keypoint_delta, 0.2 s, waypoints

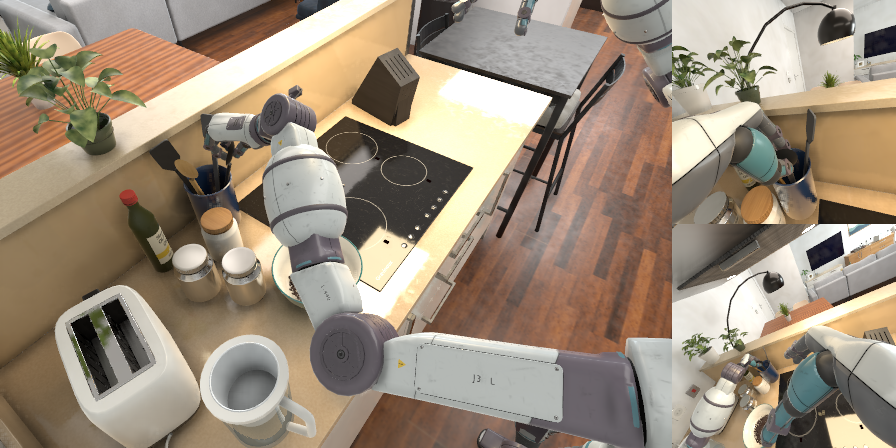R 294 307 804, -62 55 -56, -64 5 77, 119, tips 21 -13 152, 30 127 154, 6 128 154. L -256 596 768, -25 89 37, 95 30 -7, 2, tips 21 -45 153, 32 -66 155, 5 -68 154. Camera 861, 0 75 66, 100 0 0

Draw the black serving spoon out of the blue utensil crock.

R501500500489500512509498487t500511501i500491500m500490500 L510468499496499500504501500t505465485i497522490m501511494
